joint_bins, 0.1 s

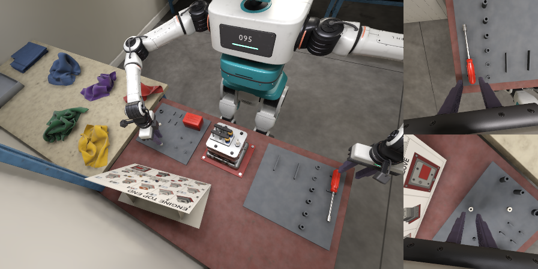R joints 79 47 -90 83 -96 81 -83, 520 -289 63, -1 1 -100, -87 -50 0, 28. L joints 78 95 -84 107 89 -83 -165, 342 507 122, 0 0 -100, 5 -100 0, 44. Torso joints 377. Base. Camera 724 209 866, -35 -34 -88, -47 87 -15

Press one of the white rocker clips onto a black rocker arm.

129 128 124 126 129 124 127 57 128 128 128 128 128 128 128 87 128 128 128 128
